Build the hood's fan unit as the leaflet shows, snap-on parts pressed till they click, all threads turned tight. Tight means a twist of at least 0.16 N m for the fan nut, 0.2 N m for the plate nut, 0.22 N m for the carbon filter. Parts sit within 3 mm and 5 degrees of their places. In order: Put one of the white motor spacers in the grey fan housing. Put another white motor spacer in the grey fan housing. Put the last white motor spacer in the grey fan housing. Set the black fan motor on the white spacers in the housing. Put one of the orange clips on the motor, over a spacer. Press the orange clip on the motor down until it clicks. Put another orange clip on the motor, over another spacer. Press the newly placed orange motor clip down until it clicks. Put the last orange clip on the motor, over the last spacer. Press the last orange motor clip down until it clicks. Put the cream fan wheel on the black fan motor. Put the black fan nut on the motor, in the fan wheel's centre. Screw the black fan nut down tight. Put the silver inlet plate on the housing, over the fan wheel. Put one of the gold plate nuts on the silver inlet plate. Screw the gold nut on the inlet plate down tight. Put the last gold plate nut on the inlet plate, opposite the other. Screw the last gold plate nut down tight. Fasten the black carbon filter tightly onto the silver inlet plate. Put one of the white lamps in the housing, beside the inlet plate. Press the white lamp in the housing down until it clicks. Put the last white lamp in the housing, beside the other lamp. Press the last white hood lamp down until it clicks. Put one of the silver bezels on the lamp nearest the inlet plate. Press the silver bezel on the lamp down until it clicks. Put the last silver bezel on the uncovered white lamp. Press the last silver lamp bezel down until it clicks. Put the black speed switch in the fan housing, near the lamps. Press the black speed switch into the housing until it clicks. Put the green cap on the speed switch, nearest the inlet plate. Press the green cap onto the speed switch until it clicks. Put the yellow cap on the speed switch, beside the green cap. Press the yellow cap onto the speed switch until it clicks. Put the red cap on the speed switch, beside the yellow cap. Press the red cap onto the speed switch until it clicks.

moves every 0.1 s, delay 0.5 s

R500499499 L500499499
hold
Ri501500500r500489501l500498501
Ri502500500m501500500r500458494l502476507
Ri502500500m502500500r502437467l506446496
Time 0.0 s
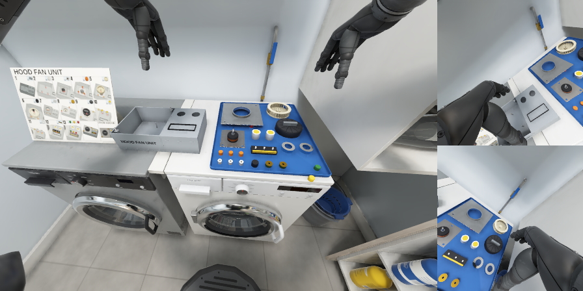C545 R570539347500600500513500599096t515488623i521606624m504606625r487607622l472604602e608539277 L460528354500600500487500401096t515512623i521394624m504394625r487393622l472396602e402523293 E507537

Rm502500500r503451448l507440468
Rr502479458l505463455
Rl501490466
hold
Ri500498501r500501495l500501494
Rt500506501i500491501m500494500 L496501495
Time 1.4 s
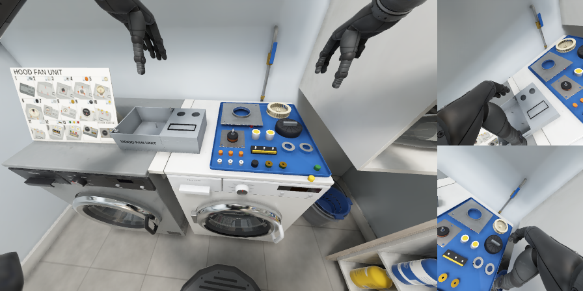C545 R570539347500600500513500599078t515500624i524590626m506594625r490540566l478539560e608538277 L455532350500600500486500401096t515512623i521394624m504394625r487393622l472396602e394527289 E507537

Rt500509500i500494500m500489500 L462523468499502500500
Rt500508500i500496500m500495500 L463522468500502500500
Rt500503500m500497500 L462522468500502500500
Rt500499500 L462522468
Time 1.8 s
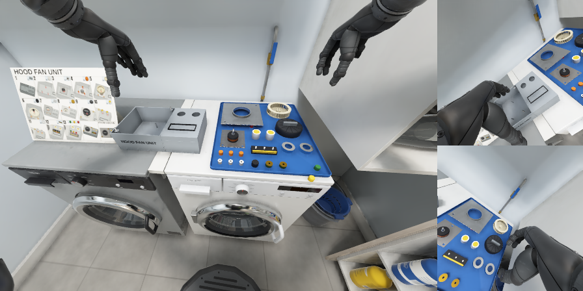C545 R570539348500600500513500599047t515515624i524576626m506578625r490540566l478539560e608539277 L441540338500600500484501401096t515512623i521394624m504394625r487393622l472396602e380537278 E507537

Rt501507498i499495498m500495498r500500499l501501499 L462523468499502500500
Rt500502500i500499500m500499500r500499500l501500500 L464522469
Rt500507499i500497499m500497499r500500499l500500499 L466521471500502500500
Rt501511497i499495499m500495498r500500497l500500498 L472516476
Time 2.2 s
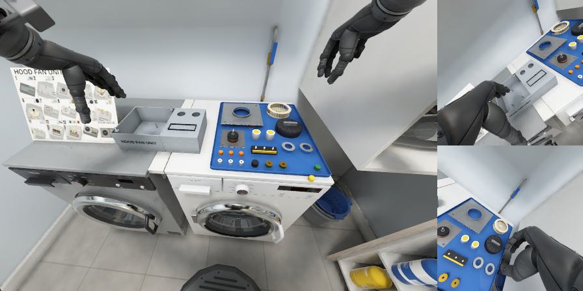C545 R570539348500600500513500599025t515526624i524566626m506567625r490540566l478539560e608539277 L425551325500600501482501402096t515512623i521394624m504394625r487393622l472396602e369547261 E507537

Rt500498500i500502500m500501500r500500501l500500501 L479513481e497515470
Rr500500501l500500501 L488507488499501501500e499509485
Rm500504502 Le499505495
hold
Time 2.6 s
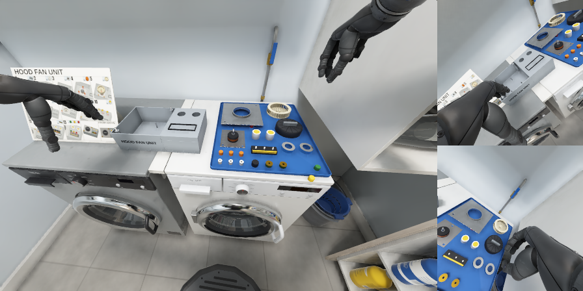C545 R570539348500600500513500599020t515529624i523564625m506564625r490540566l479539559e608539277 L412559315501600500480500402096t515512623i521394624m504394625r487393622l472396602e363556241 E507537

hold
hold
hold
hold
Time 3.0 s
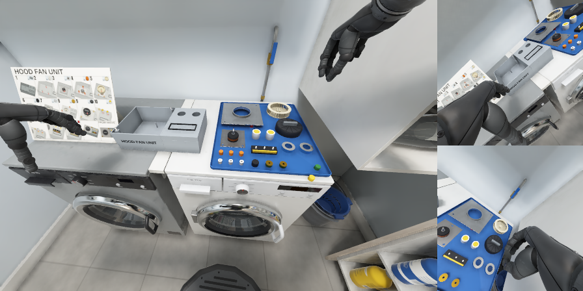C545 R570538348500600500513500599020t515530624i523565625m506564625r490540566l478539559e608538277 L404564309500600500478500402096t515512623i521394624m504394625r487393622l472396602e362560233 E507537

R502498498 L501498499
L502498499
R502498498
hold
L501498499
hold
